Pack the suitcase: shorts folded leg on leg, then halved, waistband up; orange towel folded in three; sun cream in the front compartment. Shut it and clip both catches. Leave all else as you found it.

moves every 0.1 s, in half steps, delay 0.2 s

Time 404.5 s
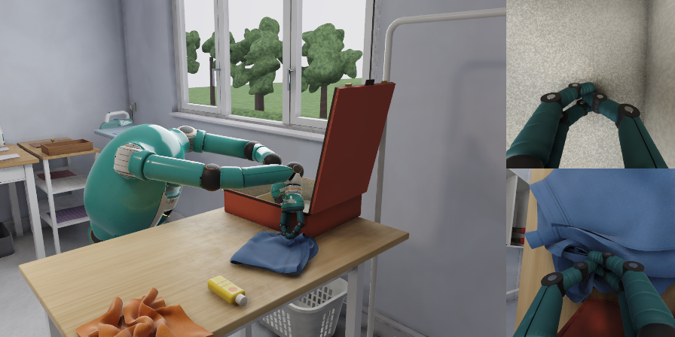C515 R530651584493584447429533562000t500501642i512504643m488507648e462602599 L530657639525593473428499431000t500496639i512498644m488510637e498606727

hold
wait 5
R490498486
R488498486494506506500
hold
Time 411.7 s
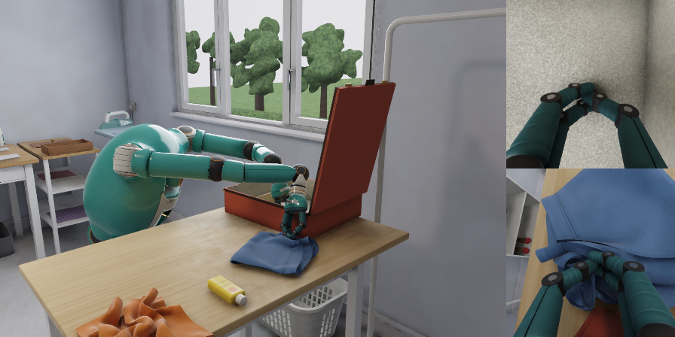C515 R532650580487579440428534561000t500502641i512505643m488507648e466599618 L530657638526593473428500431000t500495639i512497644m488510637e498607727

L500550512t500488493i500514493m500503501
hold
Lt500487492i500515491m500504500
R438494502
R440496502485526524500e496510488
R440496504485524522500e495514458 Lt500485491i500516491m500505500
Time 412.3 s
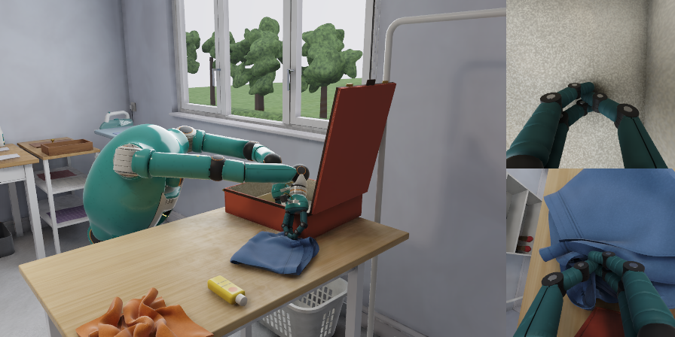C515 R532650580487579440428534561000t500502641i512505643m488507648e466599619 L531657638526593472428499431000t500495639i512497644m488510637e498607727

R444498502487522520500e495510480
R462500495490516514500 L502548516
R470502493
R476502491490510508500 L504546516
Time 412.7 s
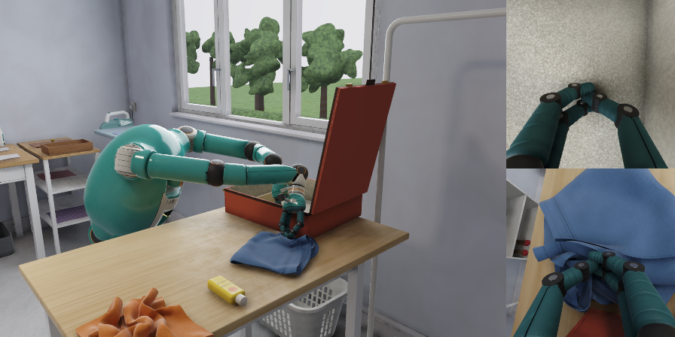C515 R528650582483579441430532563000t500502641i512505643m488507648e465601607 L531657638525593472428499431000t500495639i512497644m488511637e498606727

R480502491492506506500 Lt500487492i500515492m500503500
R482502489492504506500 Lt500488494i500514493m500501501
R484502488492504504500
R486502488492502502500 Lt500489495i500513493m500501502
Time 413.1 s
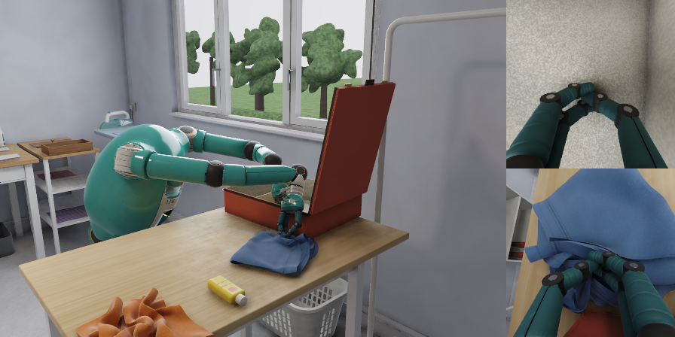C515 R527651583482580442431531565000t500502641i512505643m488507648e464601605 L530657638525593473428499431000t500495639i512497644m488511637e498606727

R488502488494502502500 Lt500491496i500512494m500499503
R488504488494502502500 Lt500492497i500511495
Lm500498504
hold
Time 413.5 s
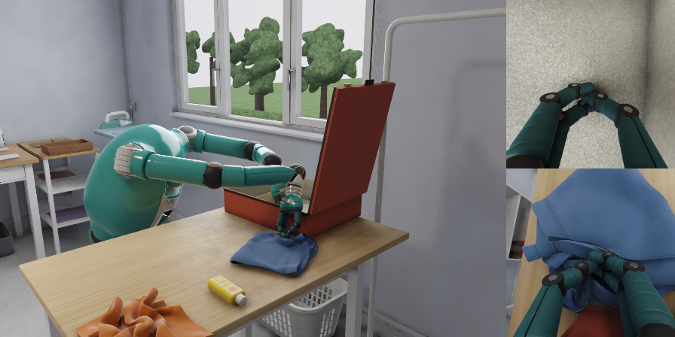C515 R527651583483580443431532565000t500502641i512505643m488507648e463602602 L530657638525593473428499431000t500495639i512497645m488511637e498606727

R490500486 Lt500493498i500511495
Li500510495m500497504
Lt500494498
hold
Lt500493498
Lt500492496i500512494m500498503
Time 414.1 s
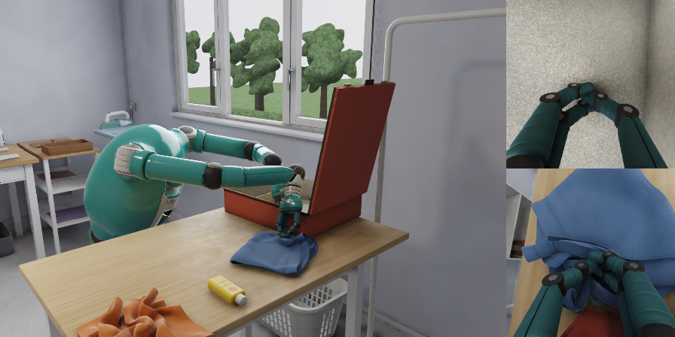C515 R526651583484580442431533564000t500502641i512505643m488507648e463602602 L530657638525593473428499431000t500495639i512497645m488511637e498606727

R490502488 Lt500491496m500499503
R492502488 Lt500490496i500513494m500500503
R494502488 Lt500487493i500516492m500502501
R496502490
R498502490 Lt500490496i500513494m500500503
hold
R496502492
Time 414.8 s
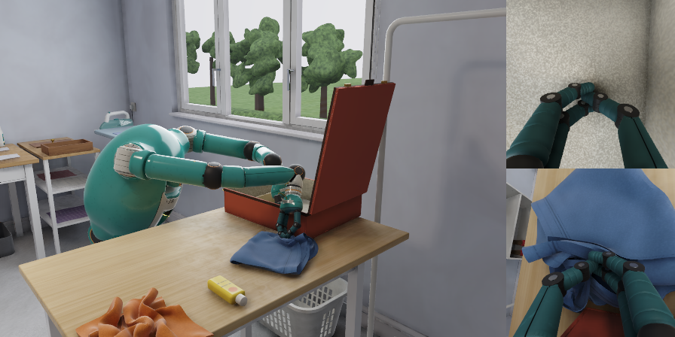C515 R527651583485580442431533564000t500502641i512505643m488507648e463602603 L530657638525593473428499431000t500495639i512497645m488511637e498607727

Lt500496499i500507496m500495505
Lt500500502i500505498m500492507
hold
Lt500497500i500508497m500494505
R492504490 L502546508 B501501500
R490504486 L498546506 B502503500
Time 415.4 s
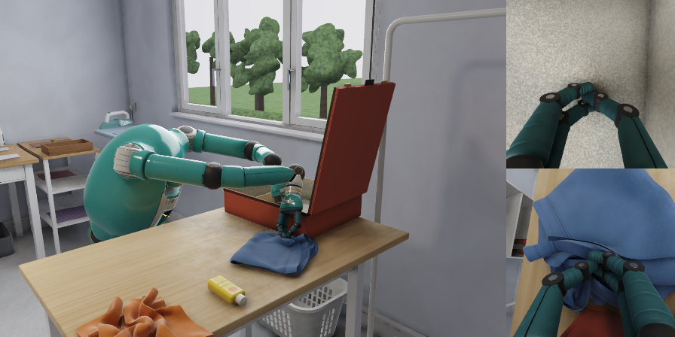C515 R527651583485580442431534564000t500503641i512505643m488507648e463602602 L530657638525593473428499431000t500496639i512496645m488511637e498607727

R485502482 L494546502t500493497i500512494m500498503 B503506500
R481502481 L490546498t500489495i500515493m500501502 B505508500
R477504477 L486546496t500487493i500516491m500502501 B506509500
R475504475 L486546494 B507510500
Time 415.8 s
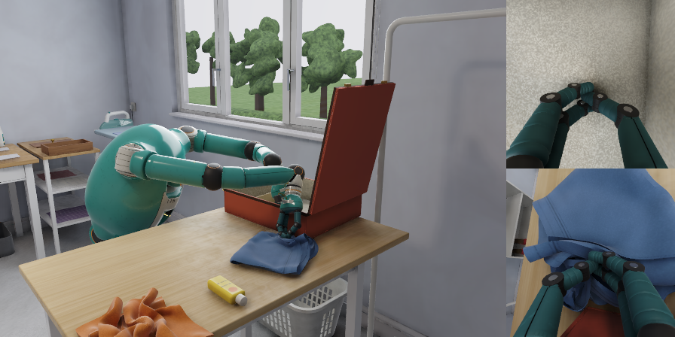C515 R527651583485580442431534564000t500503641i512505643m488507648e464603600 L530657638525593473428499431000t500495639i512497645m488511637e500607727

R473504473 L484546493t500489494i500515492 B507511501
R473504473 L482546491 B508512501
R471504473 L482546491t500490495i500513493m500501502 B508513500
R473504473 L482546491t500492496i500511494m500499503 B508513500
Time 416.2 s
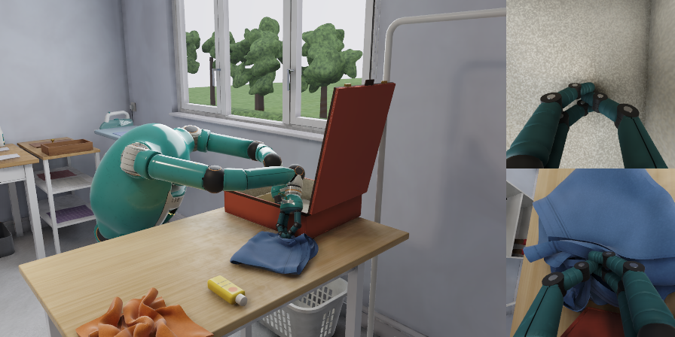C515 R527651583486580442431534564000t500503641i512505643m488507648e465604595 L530657639525593473428499431000t500495639i512498644m488511637e504607728

R475504475 L484546492 B507512500
R477504477 L486546494 B507510501
R479504479 L488546496t500490495i500513493m500500502 B506509501
R483504480 L492546500 B505507500
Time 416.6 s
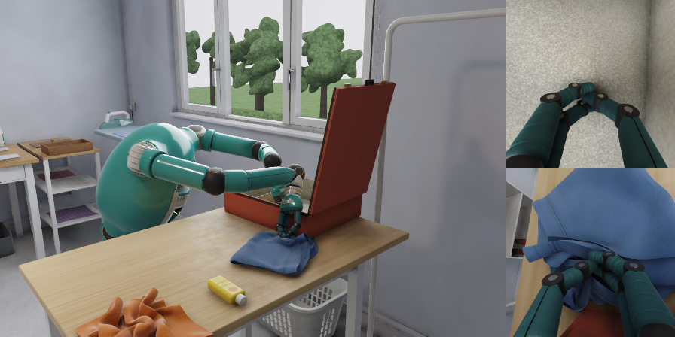C515 R527651583486580442431534564000t500503641i512505643m488507648e466604592 L530657639525593473428499431000t500495639i512497645m488511637e508607729

R488504486 L496546504t500487493i500515492m500502501 B503505500
R492504488 L500546506t500486493i500516492m500503501 B502503500
hold
hold
